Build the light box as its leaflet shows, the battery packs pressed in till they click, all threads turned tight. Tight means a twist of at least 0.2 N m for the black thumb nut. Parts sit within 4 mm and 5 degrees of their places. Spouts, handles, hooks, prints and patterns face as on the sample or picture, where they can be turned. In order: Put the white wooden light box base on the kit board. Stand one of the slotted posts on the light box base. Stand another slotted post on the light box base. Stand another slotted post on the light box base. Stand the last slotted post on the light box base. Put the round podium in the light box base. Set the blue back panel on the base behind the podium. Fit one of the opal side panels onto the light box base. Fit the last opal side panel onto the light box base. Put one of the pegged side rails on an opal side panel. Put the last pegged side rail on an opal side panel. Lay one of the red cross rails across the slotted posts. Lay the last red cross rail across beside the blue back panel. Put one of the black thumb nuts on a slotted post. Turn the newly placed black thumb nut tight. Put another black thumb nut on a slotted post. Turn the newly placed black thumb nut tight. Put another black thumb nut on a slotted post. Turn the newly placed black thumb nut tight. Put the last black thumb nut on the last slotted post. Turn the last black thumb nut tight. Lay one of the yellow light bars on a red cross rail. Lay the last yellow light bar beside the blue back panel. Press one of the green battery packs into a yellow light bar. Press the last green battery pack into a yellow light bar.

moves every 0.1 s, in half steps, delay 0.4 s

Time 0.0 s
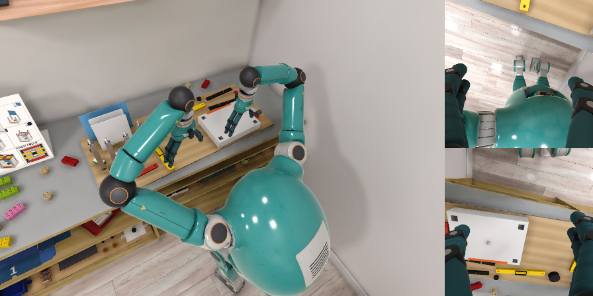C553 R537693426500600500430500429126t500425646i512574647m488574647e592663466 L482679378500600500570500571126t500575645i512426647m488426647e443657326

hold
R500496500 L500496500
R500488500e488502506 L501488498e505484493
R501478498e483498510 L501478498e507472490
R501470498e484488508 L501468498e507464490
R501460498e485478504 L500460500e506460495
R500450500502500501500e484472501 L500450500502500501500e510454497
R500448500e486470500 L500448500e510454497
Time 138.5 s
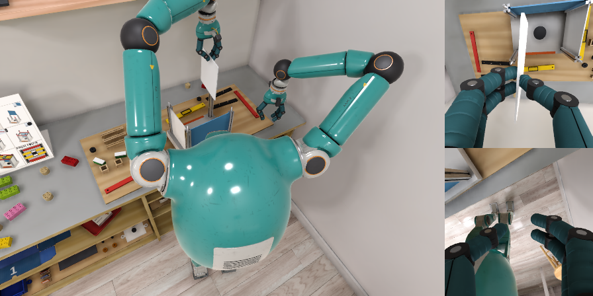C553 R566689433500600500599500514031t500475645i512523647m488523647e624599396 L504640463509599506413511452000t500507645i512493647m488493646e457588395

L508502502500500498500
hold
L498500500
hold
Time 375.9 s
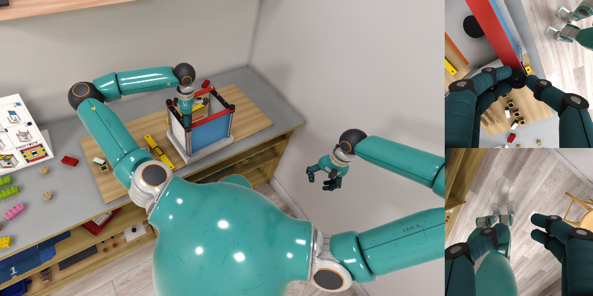C553 R601686354501600503593500462031t500475645i512523647m488523647e633599291 L481686416500600499507499400016t500517645i512483646m488484646e413632387

L502498501500506500500t500479490i500515494m500516494
L500496500500512500500t500471484i500522491m500523490
L500496500500522500500t500470483i500523490m500524489
L502496501501530498500i500524490m500524489
L502496501501536498500t500470482i500524489
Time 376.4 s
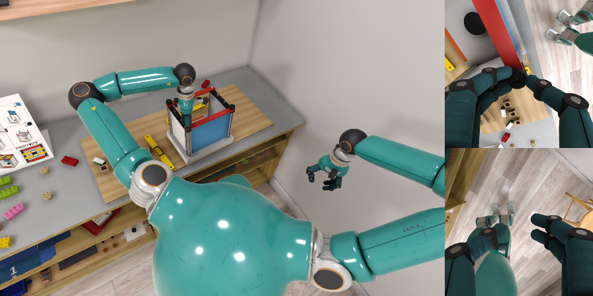C553 R601686354501600503593500462031t500475645i512523647m488523647e633599291 L481686416500600499515499401016t500517645i512484646m488484646e413632387

L502496501502536501500
L502496501502528501500
L502496501500518500500
L502496501500514500500
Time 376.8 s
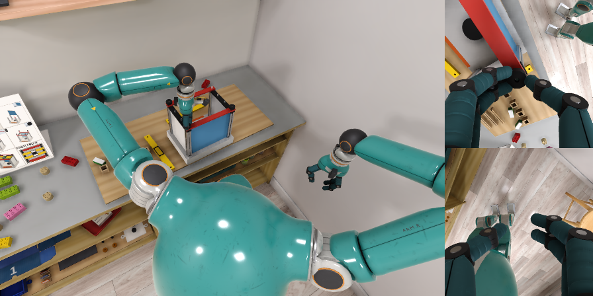C553 R601686354501600502593500462031t500475645i512523647m488523647e633599291 L481686416500600499500499400015t500516645i512484646m488485646e413633387

L502496501500512500500
L502496501501512498500
L501496503501514498500
L501496503500514500500
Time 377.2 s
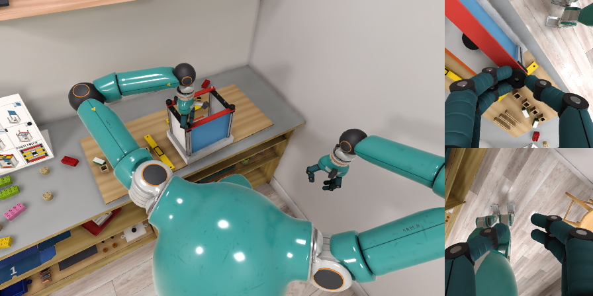C553 R601686354501600503593500462031t500475645i512523647m488523647e633599290 L481686416500600500481500402015t500516644i512484646m488484646e413633387

L504496502500512500500
L504496502500512500500
L502496501501514498500
L501496503501514498500
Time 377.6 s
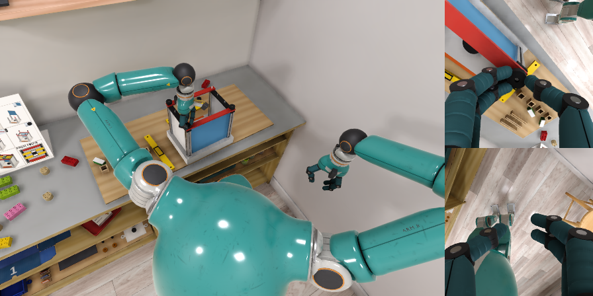C553 R601686354501600503593500462031t500475645i512523647m488523647e633599290 L481686416500600500473500404015t500516644i512484646m488484646e412633387

L503496504500514500500
L504496502500512500500
L504496502500512500500
L501496503501514498500
